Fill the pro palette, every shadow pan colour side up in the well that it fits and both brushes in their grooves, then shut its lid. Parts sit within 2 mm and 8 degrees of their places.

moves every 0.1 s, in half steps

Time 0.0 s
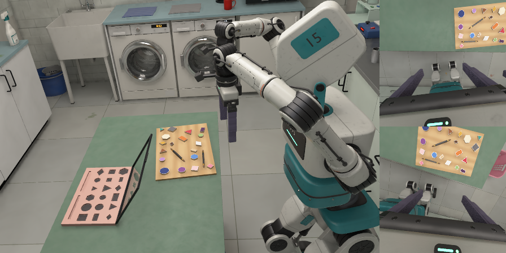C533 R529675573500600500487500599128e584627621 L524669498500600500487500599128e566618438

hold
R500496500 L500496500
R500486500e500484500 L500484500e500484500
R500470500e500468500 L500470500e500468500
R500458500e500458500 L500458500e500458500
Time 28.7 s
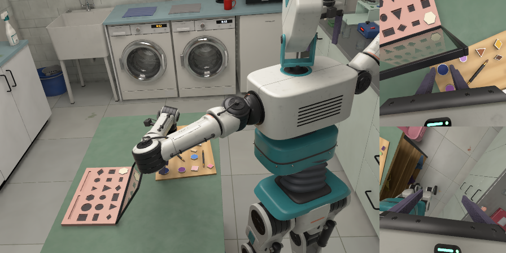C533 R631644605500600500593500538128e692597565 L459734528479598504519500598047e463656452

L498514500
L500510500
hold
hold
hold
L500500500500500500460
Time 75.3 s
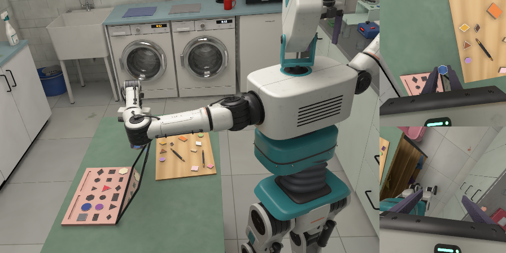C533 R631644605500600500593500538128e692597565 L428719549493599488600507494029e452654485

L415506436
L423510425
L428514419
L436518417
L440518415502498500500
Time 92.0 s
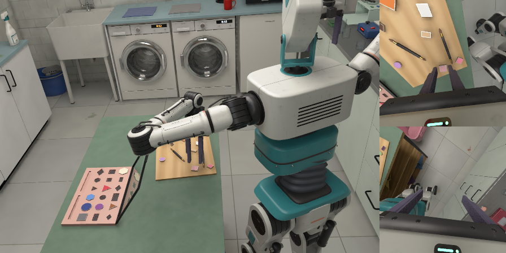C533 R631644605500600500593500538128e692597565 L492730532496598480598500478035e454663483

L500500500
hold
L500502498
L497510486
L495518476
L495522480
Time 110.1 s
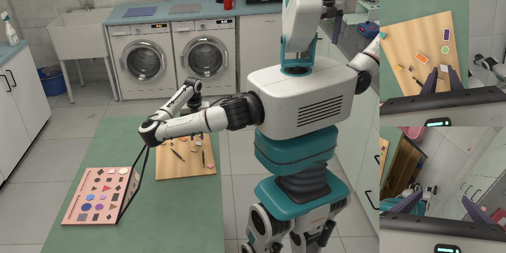C533 R631644605500600500593500538128e691597565 L495730574500600500600500502033e458674509

L508506504
L502502502500502500500
hold
hold
L500510494
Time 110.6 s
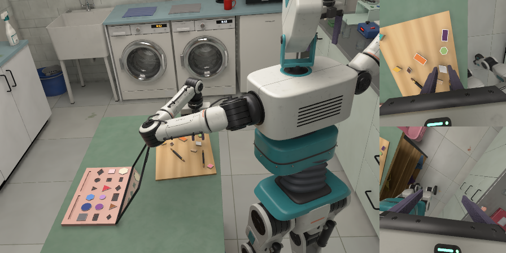C533 R631644605500600500593500538128e691597565 L496731574500600500600500501033e458675510

L499520488
L500522490500502500500
L500518496
L500514500
L500510500
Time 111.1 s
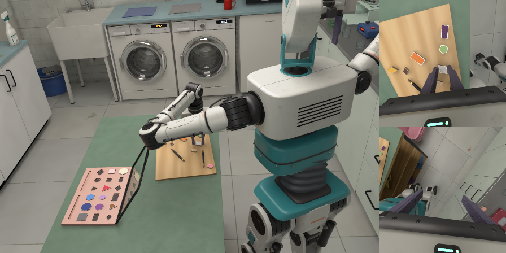C533 R631644605500600500593500538128e691597565 L495736572500600500600500500033e458676508

hold
hold
hold
L500500500500500500467
hold
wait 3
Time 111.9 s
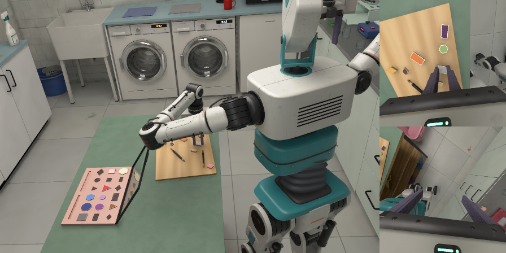C533 R631644605500600500593500538128e691597565 L496736572500600500600500500024e458677508

hold
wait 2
L498490500
L490478498
L468470491500502498500
L445466482498506498500
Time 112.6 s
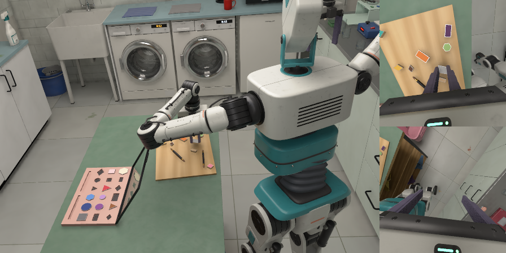C533 R631644605500600500593500538128e691597565 L491731571500600500600500499024e457674506

L419468478498510498500
L403472474498512498500
L397478473498514498500
L395482473498518500500
L395488471498520500500
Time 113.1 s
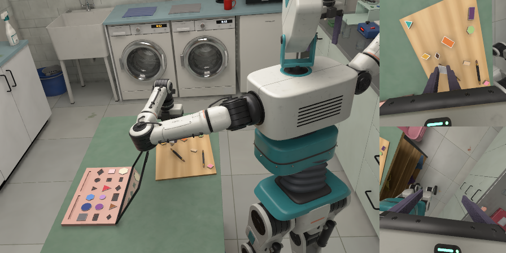C533 R631644605500600500593500538128e691597565 L464725564502600498599497485024e454666492

L395490471500520500500
L396494469502522500500
L396498467502524500500
L396502463502524500500
L396504461504524502500
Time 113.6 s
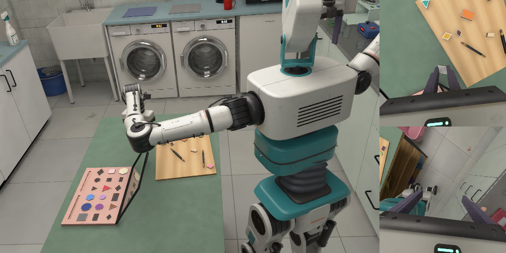C533 R631644605500600500593500538128e691597565 L436724555504600499593496465024e453661484

L398506459506524504500
L400508454506522504500
L402510452506520504500
L402512452508520504500
L402516452508518506500
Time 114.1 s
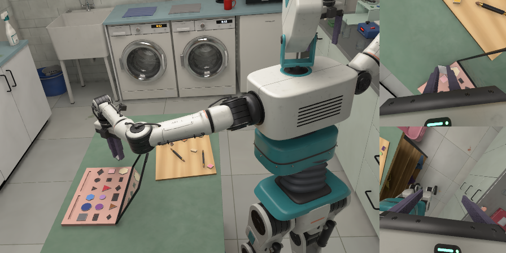C533 R631644605500600500593500538128e691597565 L408727542503600505585500447024e453659480

L406520454508516506500e497498512
L420520462506514506500
L437518471504510506500
L461518482
L482514493500502502500
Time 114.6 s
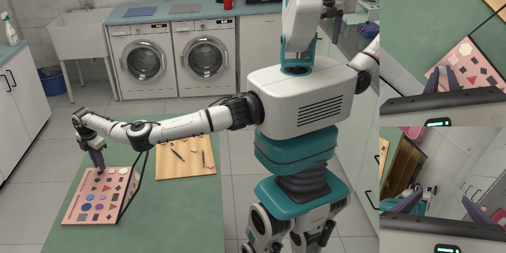C533 R631644605500600500593500538128e692597565 L391732534501600509580505440024e453660485

hold
L498502502
hold
hold
L500506500
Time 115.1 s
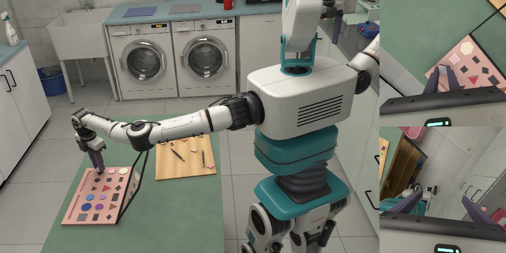C533 R631644605500600500593500538128e692597565 L391732534500600509579505439024e453661486

L500512498
L500514498
L500510500
L500504498
L500502496
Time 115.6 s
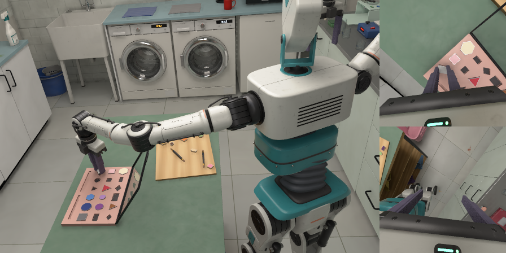C533 R631644605500600500593500538128e692597565 L391735533500600509579505439024e453662486

L500502496498500500500
L500502498494500500500
L500504500490500500500
L500506500488500501500
L500504502490500500500
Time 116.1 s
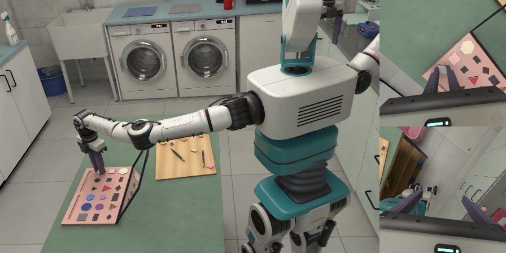C533 R631644605500600500593500538128e692597565 L391736533500600502579501439024e453662490

L500502502
L500502502498500500500
hold
hold
hold
L498500500500500500510
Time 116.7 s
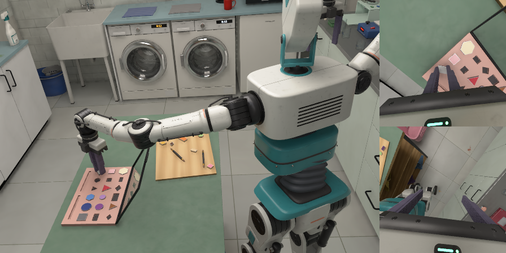C533 R631644605500600500593500538128e692597565 L391736533500600500579500439024e453663492

L498500500500500500508
hold
hold
hold
hold
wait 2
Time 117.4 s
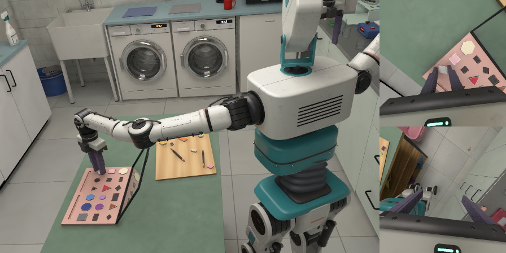C533 R631644605500600500593500538128e692597565 L391736533500600500579500439032e453663492

L504490500
L510480504
L529472517
L551472530
L572474541500498500500
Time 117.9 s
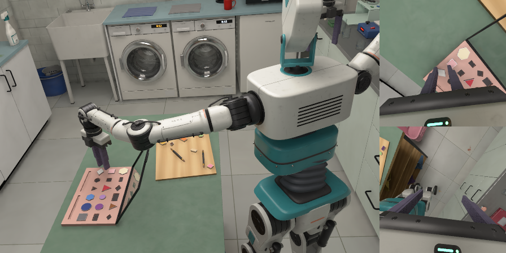C533 R631644605500600500593500538128e692597565 L397731537500600500579500439032e453661487

L586474548
L594478550
L594482552500498498500
L594484552
L594486552500498498500
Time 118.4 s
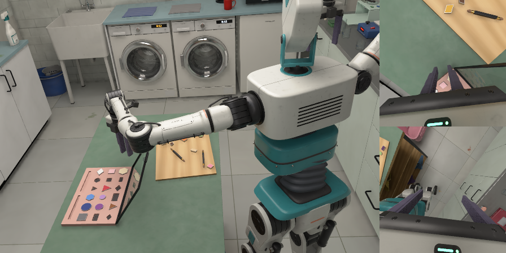C533 R631644605500600500593500538128e691597565 L422725550499600500580501440032e453659482

L596488552500496498500
L596490552500496498500e497504526
L596494552502496498500e499510528
L596498550502496498500e500516540
L596502548500496498500
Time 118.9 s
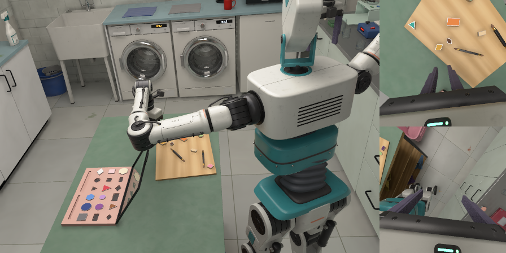C533 R631644605500600500593500538128e691597565 L448723564499600500582501443032e453662489

L594504550500496498500
L594506550500496498500
L596508550
L596510550500498500500
L596514550500496500500
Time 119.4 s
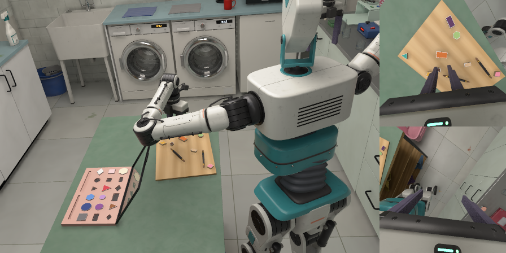C533 R631644605500600500593500538128e691597565 L474725577499600500584501446032e456669505

L594516548
L592516548500498498500
L578516541
L561516531
L539514518
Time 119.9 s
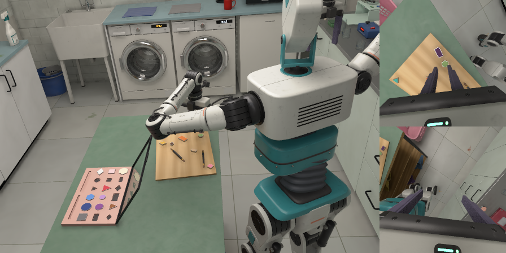C533 R631644605500600500593500538128e691597565 L497729588500600499585500448032e464676523

L518512509
L506506504
L502502502
hold
hold
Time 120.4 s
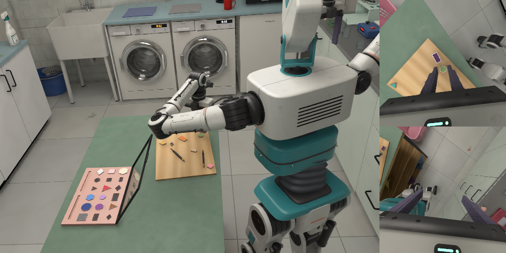C533 R631644605500600500593500538128e691597565 L499731590500600500585500448032e465677525

L496510494
L494522490500502500500
L496524492
L500518498
L500512500
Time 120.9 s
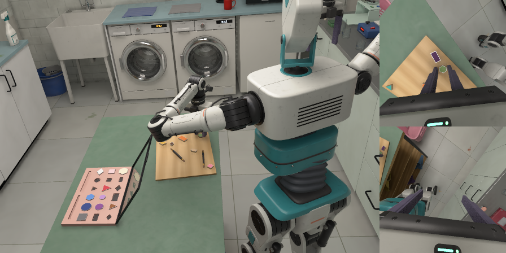C533 R631644605500600500593500538128e691597565 L498735588500600500585500447032e464679523

L500508500
hold
L500502500
hold
hold
L500500500500500500468
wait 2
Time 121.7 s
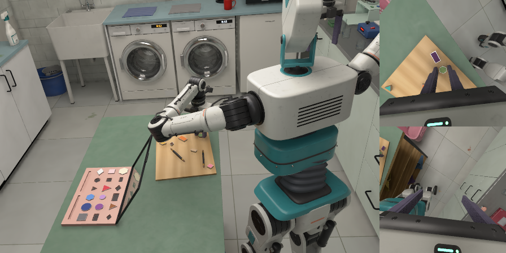C533 R631644605500600500593500538128e691597565 L498736588500600500585500447026e465679522

hold
hold
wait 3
L498490498
L492480496e492484494
L471472485500498500500
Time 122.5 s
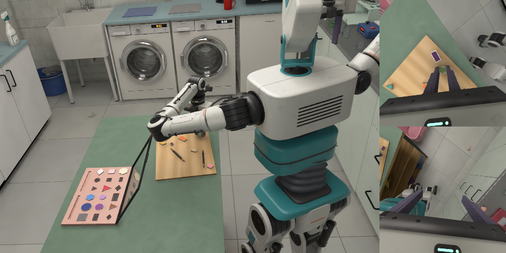C533 R631644605500600500593500538128e691597565 L498734588500600500585500447022e464678522

L449472474500496500500
L430474463500494498500
L416478458500494498500
L410482454500492500500
L408484454498490500500
